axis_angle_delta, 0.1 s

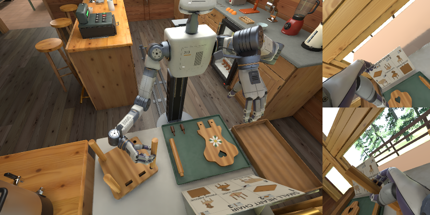R 583 -353 188, 13 97 -21, 98 -10 16, 26, tips 14 27 125, 24 69 125, 4 68 124, -10 40 66, -21 39 59. L 624 -30 501, 0 0 -100, -100 0 0, 96, tips 15 12 123, 21 -106 124, 4 -106 125, -13 -107 122, -28 -104 102. Base. Camera 913 -380 916, -64 14 -76, 23 97 -1

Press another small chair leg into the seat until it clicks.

right position: 1.0 -2.0 -0.8; rotation: 0.64 0.39 -0.67 12.7; gripper: 1.1; thumb: 0.1 0.9 -0.2; index: -0.1 -0.4 -0.1; middle: 0.0 -0.5 -0.2; ring: 0.0 0.0 0.0; little: 0.0 0.0 0.0
base: 0.0 0.0 0.0
